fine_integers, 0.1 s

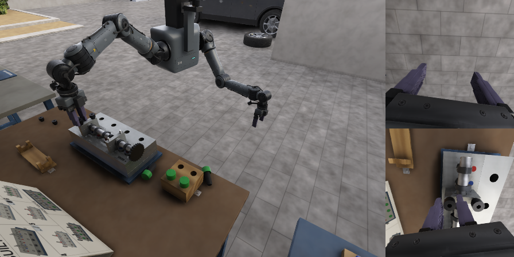R 265 -823 1031, 0 0 -100, -40 92 0, 30. L 615 183 666, 0 0 -100, 0 100 0, 94. Base. Camera 1066 -1024 1526, -53 59 -61, 74 67 1
26501,-82315,103095,6355,-30762,5,2950,61461,18316,66650,-1,-31415,2,9400,0,0,0

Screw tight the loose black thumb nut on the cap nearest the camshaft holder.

26514,-82302,103122,13237,-28487,7,2950,61494,18296,66688,-1,-31416,0,9400,-3,-2,-1
